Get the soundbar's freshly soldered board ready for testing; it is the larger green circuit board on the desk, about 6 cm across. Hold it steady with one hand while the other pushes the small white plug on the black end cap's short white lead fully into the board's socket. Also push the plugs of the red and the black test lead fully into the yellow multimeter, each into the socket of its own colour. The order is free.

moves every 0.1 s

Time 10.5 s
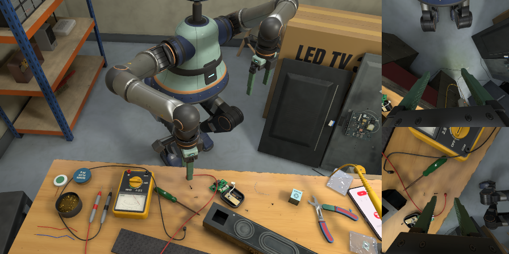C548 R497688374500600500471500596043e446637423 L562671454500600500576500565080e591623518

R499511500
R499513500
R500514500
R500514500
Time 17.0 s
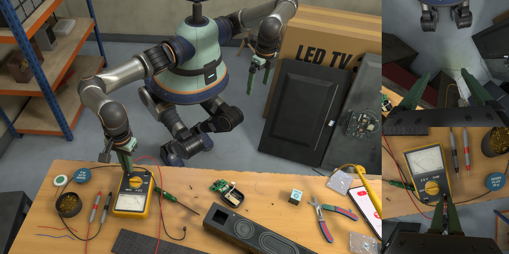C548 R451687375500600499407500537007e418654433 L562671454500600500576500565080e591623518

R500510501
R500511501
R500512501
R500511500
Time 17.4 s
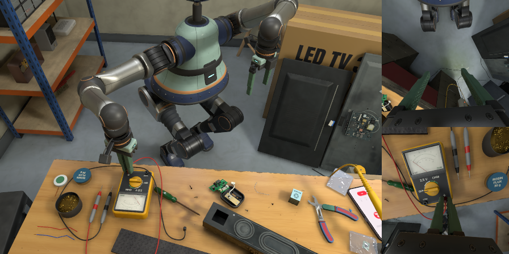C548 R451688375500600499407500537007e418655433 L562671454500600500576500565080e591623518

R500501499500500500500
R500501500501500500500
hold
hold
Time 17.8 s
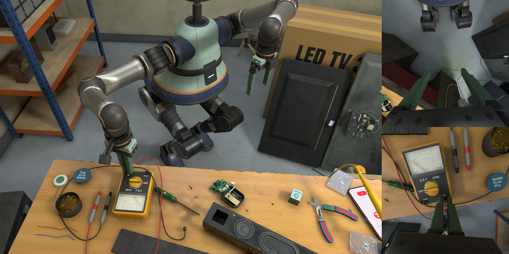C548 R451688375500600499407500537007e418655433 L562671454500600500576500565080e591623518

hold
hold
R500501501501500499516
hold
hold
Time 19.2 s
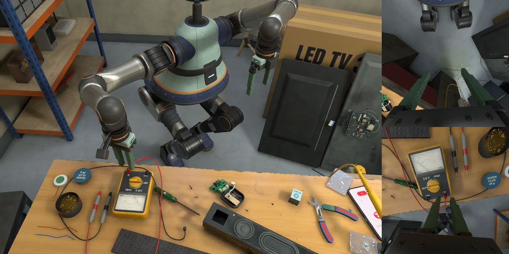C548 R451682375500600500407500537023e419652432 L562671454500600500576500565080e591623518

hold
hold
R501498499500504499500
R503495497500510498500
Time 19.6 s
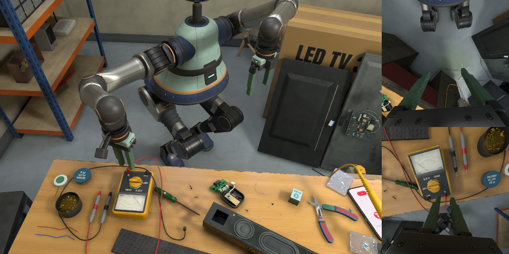C548 R452682375502600500409501541023e420652432 L562671454500600500576500565080e591623518

R505493496500514498500
R506493496500517497500
R508494494499519496500
R510495491499519496500
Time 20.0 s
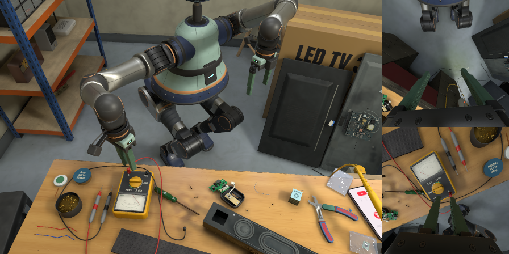C548 R455679373506600498423506564023e421650431 L562671454500600500576500565080e591623518

R512497489500518497500
R514499488500518497500
R514500488499518496500e507493497
R514500488499518496500
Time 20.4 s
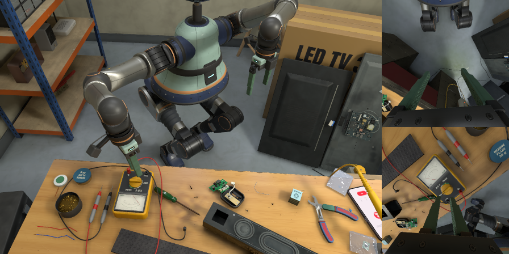C548 R461678367511599496444510582023e425648429 L562671454500600500576500565080e591623518

R513499488499518496500
R513500488499518496500
R513500488500519496500
R514500488500519496500
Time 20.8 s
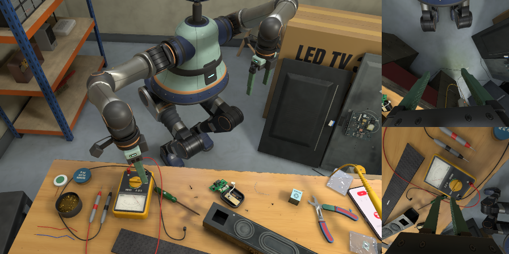C548 R467678362515599492471512595023e429646427 L562671454500600500576500565080e591623518

R513500488499518497500
R513499488499518497500
R513500488499518496500
R513500488499518496500
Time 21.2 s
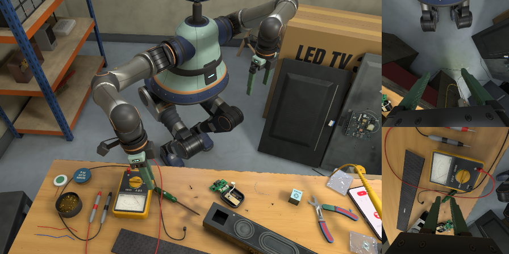C548 R472678357517598487495514599023e433645425 L562671454500600500576500565080e591623518

R512500487500519496500e510494498
R513499487500519496500
R513499488499518496500
R513500488499518497500
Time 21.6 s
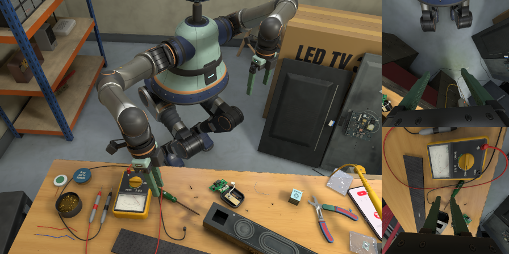C548 R478678351518596481527514595023e438643424 L562671454500600500576500565080e591623518

R512500488499518497500
R512500488500518496500
R512500488500518496500
R513500488499518496500
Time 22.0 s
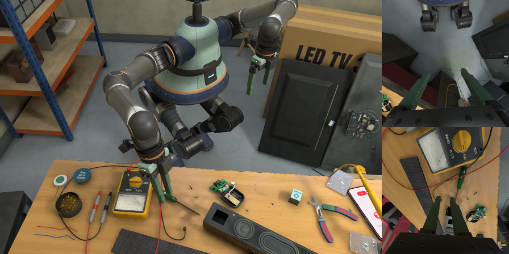C548 R483678346517596476550512586023e444642422 L562671454500600500576500565080e591623518

R512499488499518496500
R512500488500519497500
R513500487499518497500
R512500488499518496500
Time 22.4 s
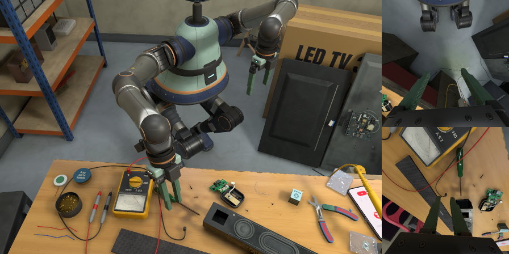C548 R488678341515595471573510568023e451641421 L562671454500600500576500565080e591623518

R512501487499518496500
R513503487499518497500
R512506488500518497500e523499499
R510510490500519496500e518501499
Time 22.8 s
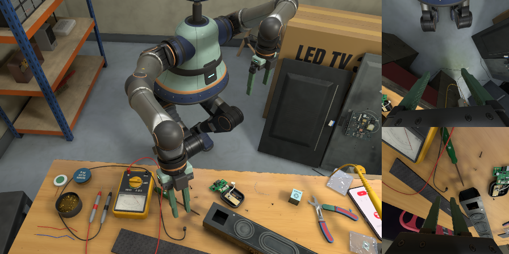C548 R494679336511594467589505545023e461641419 L562671454500600500576500565080e591623518

R508515492499519496500
R506520493499518497500
R504518495499514497500
R503514497500510498500
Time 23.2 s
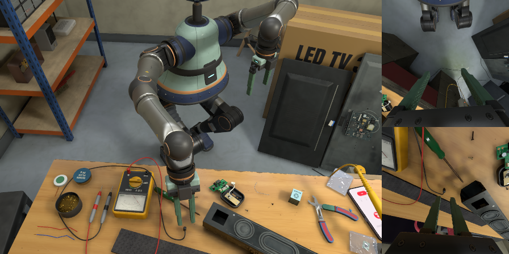C548 R497687333507593463598501520023e464644418 L562671454500600500576500565080e591623518

R501507498500505499500
hold
R500500500
hold
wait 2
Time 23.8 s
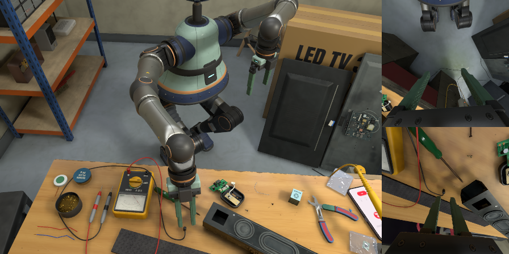C548 R497689332506593463599500516023e464645418 L562671454500600500576500565080e591623518

R499503500
R498507499
R497510499500501500500
R497511500
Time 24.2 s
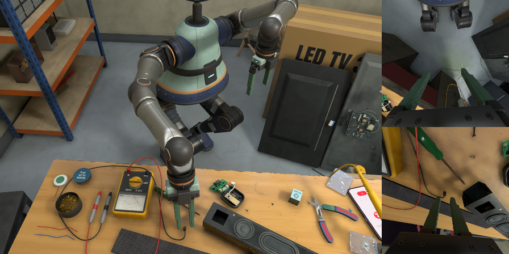C548 R496692332506593463599500515023e463646418 L562671454500600500576500565080e591623518

R498512500
R499512499
R499510500
R500507500
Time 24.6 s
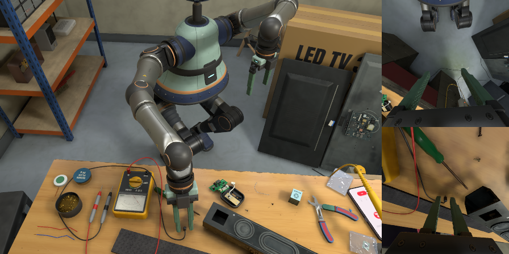C548 R496696332505593463599500515023e461648418 L562671454500600500576500565080e591623518

R500503500
hold
R500500500
hold
R500500500500500500476
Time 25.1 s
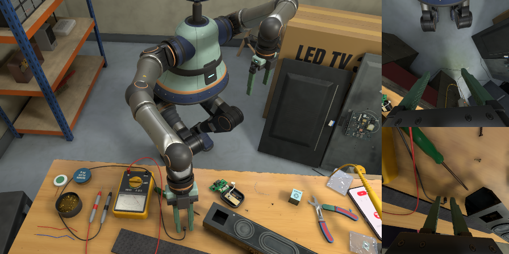C548 R496697332506593463599500515023e460648417 L562671454500600500576500565080e591623518

hold
hold
hold
hold
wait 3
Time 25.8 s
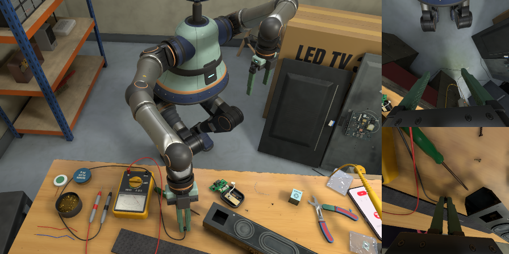C548 R496697332506593463599500515007e460648417 L562671454500600500576500565080e591623518

R499486501500499500500
R497473504500498500500
R496466508500496500500
R494467512500493500500e487483506
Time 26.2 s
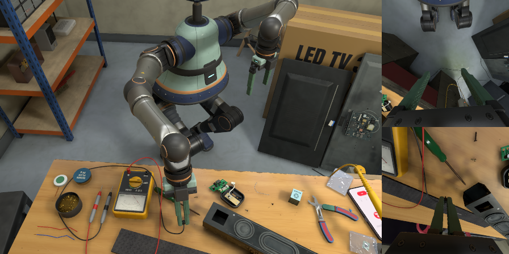C548 R495689333507593463599500517007e459644419 L562671454500600500576500565080e591623518

R492474519500488500500
R490484527501484500500
R489493531501481500500
R489497533501481500500
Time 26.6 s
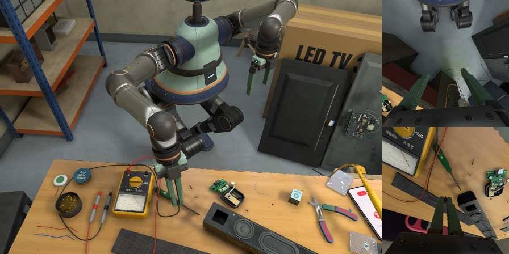C548 R491679344515593465592500540007e443641422 L562671454500600500576500565080e591623518

R487499532501481500500
R485500530501480500500
R482501528501481500500
R479501526500481500500
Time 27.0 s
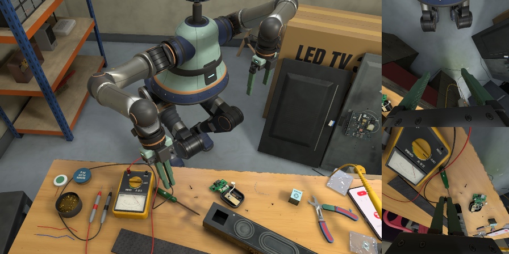C548 R484679357524593471576500565007e428647427 L562671454500600500576500565080e591623518

R476501523500481500500
R474501522501481500500
R471502523501481500500
R471503523500481500500
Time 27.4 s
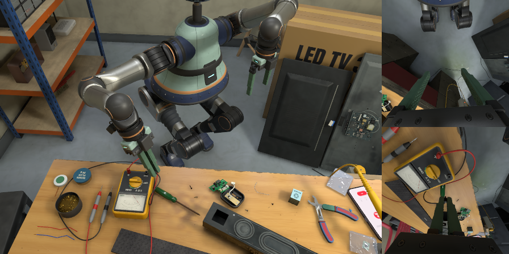C548 R472679368532592479554500584007e417656433 L562671454500600500576500565080e591623518

R479505518501485501500
R488507511501490501500
R493509506
R496509504500499500500
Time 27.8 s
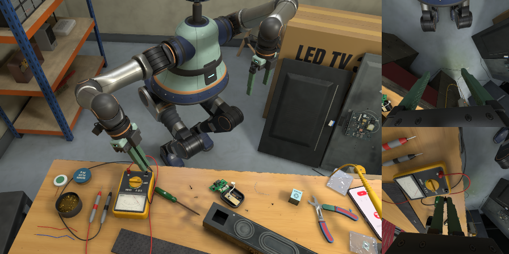C548 R466682374534593485540500592007e413661436 L562671454500600500576500565080e591623518

R499506502
hold
R500500500
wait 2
R500501500
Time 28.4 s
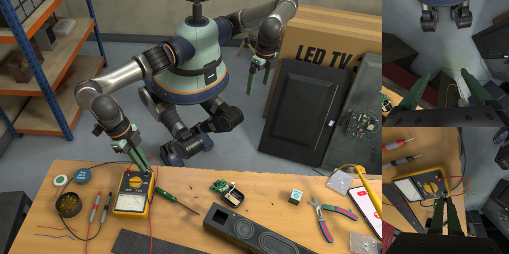C548 R465684374534593485540500592007e412662437 L562671454500600500576500565080e591623518

R500504500
R500506500
R500505500
R500505500
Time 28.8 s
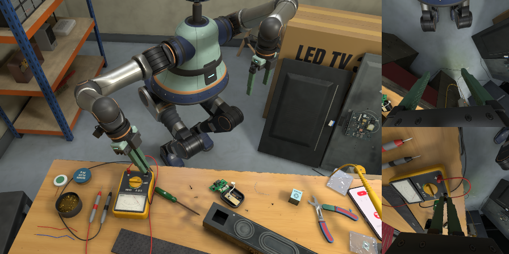C548 R465686374534593485540500592007e412663437 L562671454500600500576500565080e591623518

R500505500
R500505500
R499506500
R499507500
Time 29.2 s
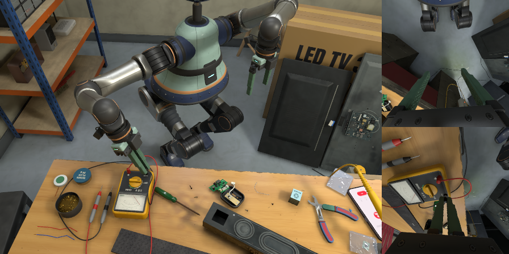C548 R465687374535592485540500592007e411663438 L562671454500600500576500565080e591623518

R499508500
R499510500
R499511500
R499512500
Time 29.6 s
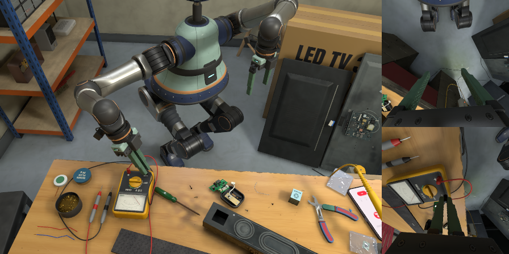C548 R465688374535592484540501592007e411664438 L562671454500600500576500565080e591623518

R499513500
R500501500500500500500
R500501500501500501500
hold
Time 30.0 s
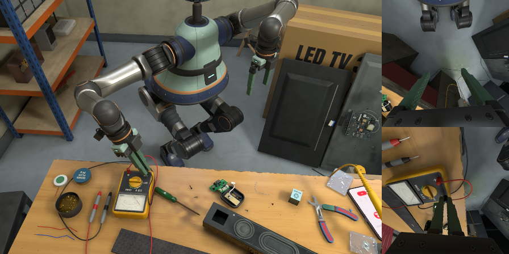C548 R465688374535593485540500592007e411664438 L562671454500600500576500565080e591623518

hold
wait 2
R499501500501500500510
hold
hold
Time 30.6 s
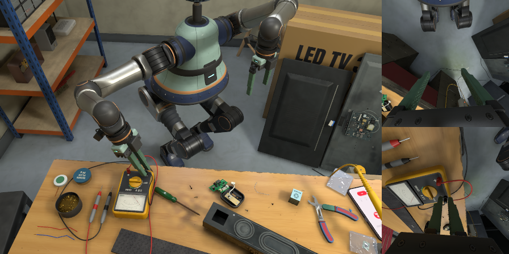C548 R465689374535593486540499592017e411664438 L562671454500600500576500565080e591623518

hold
hold
hold
R498494501
R496488502
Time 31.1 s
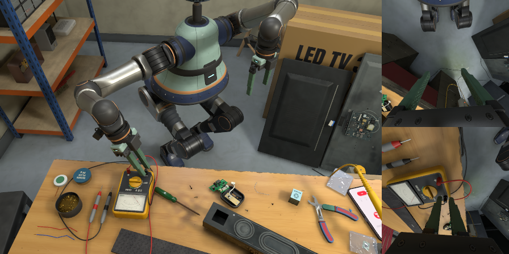C548 R464687374535593486540499592017e411664438 L562671454500600500576500565080e591623518

R496483502
R497482501
R498488501
R499496500
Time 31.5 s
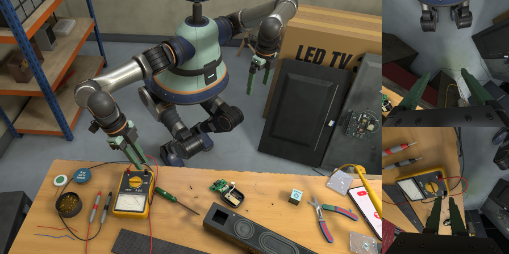C548 R463681375535593485540499592017e412662437 L562671454500600500576500565080e591623518

hold
hold
R503500501499496502540 L498502497501497502460
R506499501499491505540 L496503494502493504460
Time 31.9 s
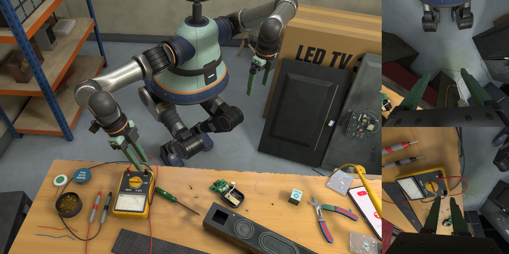C548 R464681375533593486536501593027e412661437 L561671453498600501574501568073e590624517

R508498500499487506540 L494504492503490506460
R509497500499485507536 L492505490503488508460
R510498500499484508500 L492505489503487509460
R510498501499483508500 L492505489503487509460
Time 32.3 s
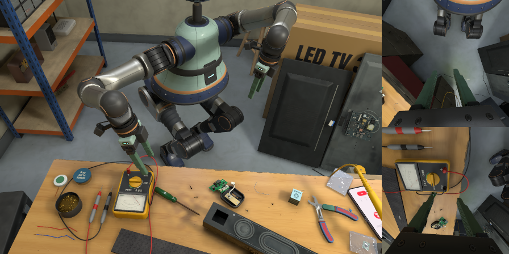C548 R468680375525596492513505599063e417656433 L558673449485599504559505580037e589628513

R510497500498483507500 L491504488503486508460
R510497500498484507500 L491504488503486508500
R509497500498484508500 L492505488503487508500
R510497500498484508500e514487493 L492505488503488508500
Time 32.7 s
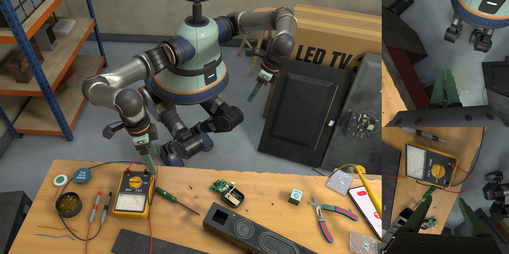C548 R473678375515599494486508599068e423651429 L554675443472596505541507591001e587632509

R510497500499484508500e514485495 L492504488503487508500
R510497500499484508500e515488494 L492504488503487509500
R511497500499484507500e515491494 L492504488503487509500
R512498499498484507500 L491504487504487508500
